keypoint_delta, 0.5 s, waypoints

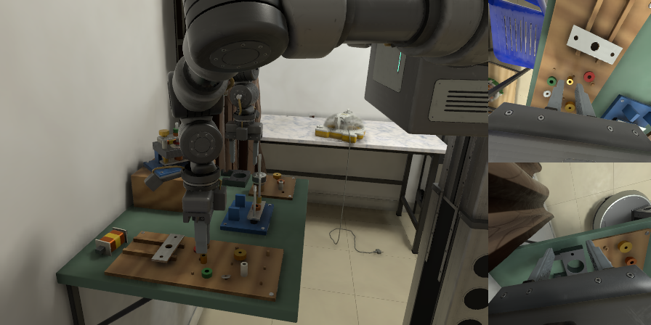R 5 384 1064, 0 100 0, 98 0 -20, 62. L -74 379 579, 0 100 0, 5 0 100, 22. Base. Camera 435, 1 35 94, 100 -2 0

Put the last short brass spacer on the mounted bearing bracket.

L501528501 B500500500
